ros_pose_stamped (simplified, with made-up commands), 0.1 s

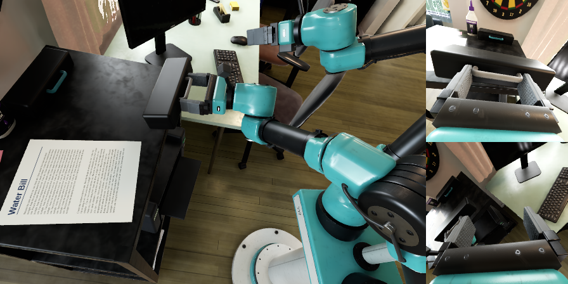R 405 -505 1267, 71 -47 -53, -67 -69 -28, 94. L 596 -366 1170, 98 -17 -13, -17 -99 0, 88. Camera 605 96 1646, -12 -54 -83, -99 2 13
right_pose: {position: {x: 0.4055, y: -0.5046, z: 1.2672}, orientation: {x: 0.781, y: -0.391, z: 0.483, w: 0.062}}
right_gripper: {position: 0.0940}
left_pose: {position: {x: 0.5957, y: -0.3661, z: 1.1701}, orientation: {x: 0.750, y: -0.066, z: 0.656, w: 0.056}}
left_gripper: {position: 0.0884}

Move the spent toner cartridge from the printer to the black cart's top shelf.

right_pose: {position: {x: 0.4056, y: -0.5047, z: 1.2671}, orientation: {x: 0.781, y: -0.391, z: 0.483, w: 0.062}}
left_pose: {position: {x: 0.6395, y: -0.3859, z: 1.1674}, orientation: {x: 0.758, y: -0.075, z: 0.645, w: 0.065}}
left_gripper: {position: 0.0791}
